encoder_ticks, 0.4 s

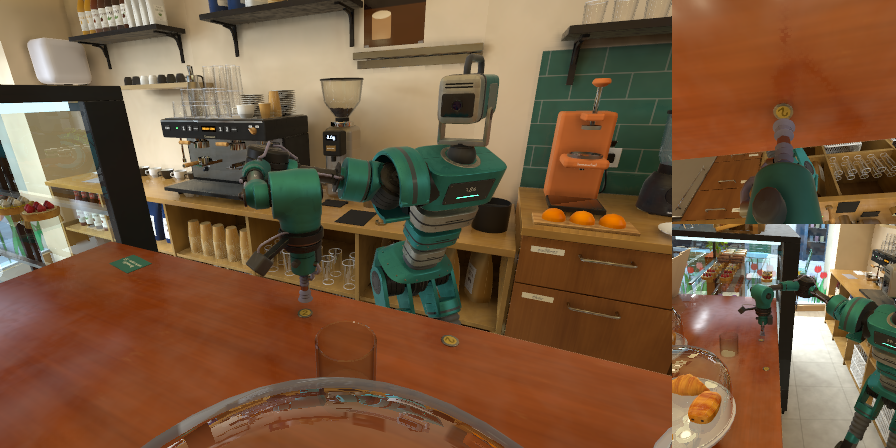R joints 63 107 -40 96 -77 91 -145, 300 -479 27, 0 0 -100, -64 -77 0, 40. Torso joints 426. Camera 783 -589 345, -88 31 -35, 33 94 -2
2764,3265,1597,3135,1172,3083,395,40,426

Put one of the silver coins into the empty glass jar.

2754,3254,1560,3133,1162,3038,392,0,426
